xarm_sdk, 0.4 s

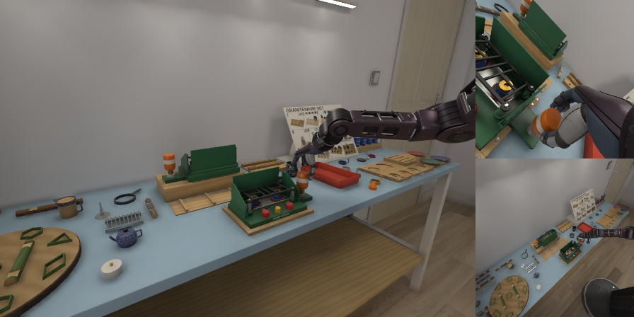R 508 -298 86, -1 0 -100, 95 -30 -1, 40, tips 12 14 104, 20 67 105, 5 66 105, -8 33 52, -18 33 47. Base. Camera 271 390 355, 56 -77 -29, -81 -58 -1
arm.set_servo_cartesian([508.4, -297.6, 85.9, -179.5, 0.0, 72.3])
arm.set_gripper_position(425)
arm.move_thumb(11.6, 13.6, 104.5)
arm.move_index(20.1, 66.6, 105.2)
arm.move_middle(4.8, 66.3, 105.1)
arm.move_ring(-8.1, 33.4, 51.6)
arm.move_little(-17.8, 32.8, 46.5)
base.move(0.0, 0.0, 0.0)

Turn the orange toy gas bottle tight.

arm.set_servo_cartesian([508.3, -298.6, 86.6, -179.8, -0.2, 122.8])
arm.set_gripper_position(439)
arm.move_thumb(12.1, 11.5, 104.5)
arm.move_index(20.1, 66.3, 105.2)
arm.move_middle(4.7, 66.2, 105.0)
arm.move_ring(-8.1, 33.4, 54.0)
arm.move_little(-17.9, 32.8, 48.7)
base.move(-0.1, -0.1, 0.0)
